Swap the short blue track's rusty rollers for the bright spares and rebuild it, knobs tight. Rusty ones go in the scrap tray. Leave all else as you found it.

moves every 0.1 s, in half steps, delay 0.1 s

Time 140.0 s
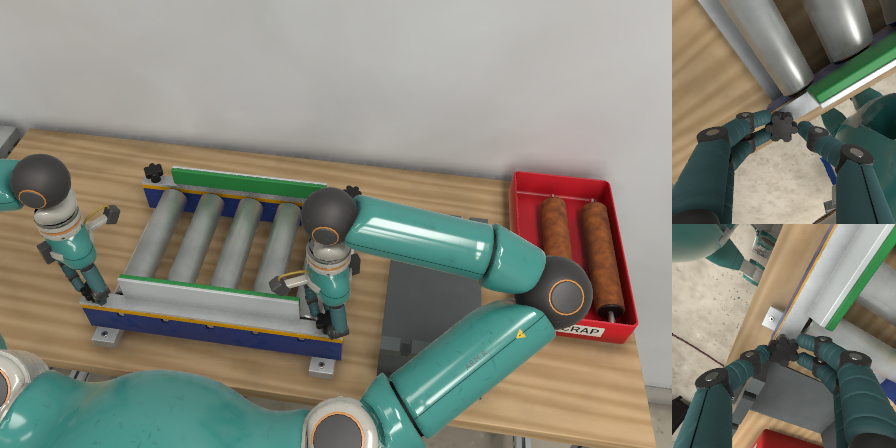C548 R498695381500600500461500592027t500478646i512522647m488521647e569653366 L404694395500600500570500429027t500522645i512479647m488479647e331651391

Rt500530484 Lm500523490
Rt500531484i500475490m500476490 Lt500469485i500524491m500525490
R500498502500504500500 L500500500500506500500t500470485
R500498502498530500500 L498500500500530498500
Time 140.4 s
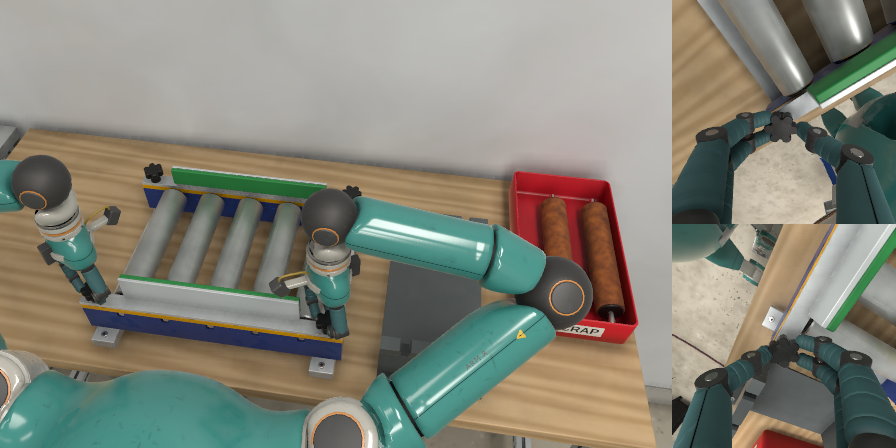C548 R498695381500600500462500593024t500479645i512521646m488520646e569653366 L404695395500600500569500428024t500521644i512479646m488480646e331651391

R500498502498558500500 L498498500500558498500i500524490
R498498502500576500500 L498500500500576500500
R500498502500584500500 L498500500500584500500e500502502
R500498502500582502500 L498500500500582500500
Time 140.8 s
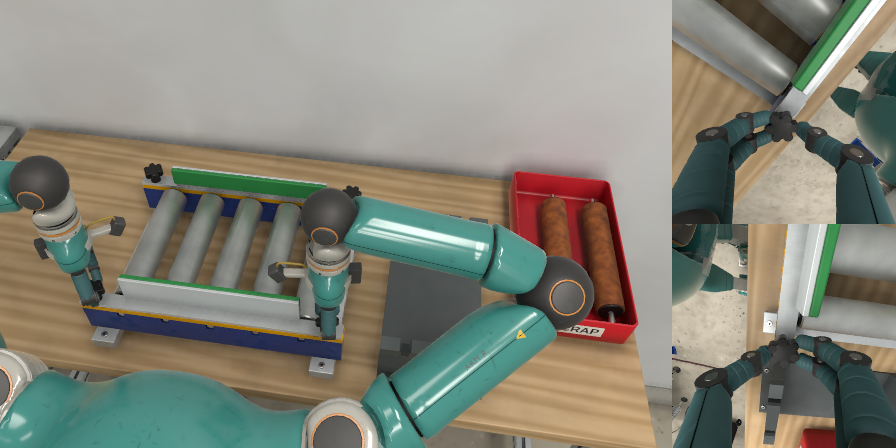C548 R498695381500600500519500598023t500479645i512520646m488519646e569652364 L403694395500600500518500402023t500520644i512479646m488482646e330653391

R498498502500576502500 L500500500500574500500i500526489m500521491
R498498502500562502500 L504498500498560498500
R498498502498552502500e497488492 L504498500498550498500t500474487i500529488m500518492
R498498504500552502500 L504498498498550498500
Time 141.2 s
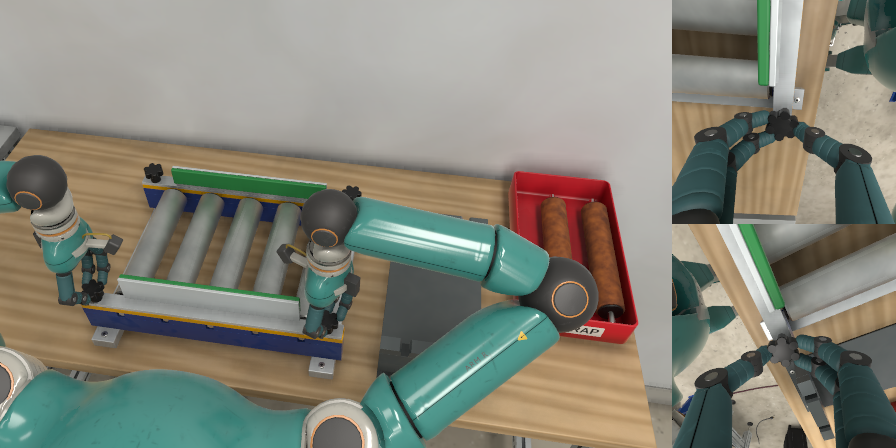C548 R498695380500600499554500584020t500480645i512520646m488513644e569650362 L402695395500600500479500402020t500518644i512478646m488485645e330654391

R496496506500554502500i500474489m500486494 L504498498500552500500
R496496506500552502500 L504498498498550500500e504498504
R497496508502546502500 L504498496498546500500
R497496508502530502500 L504498496498530500500
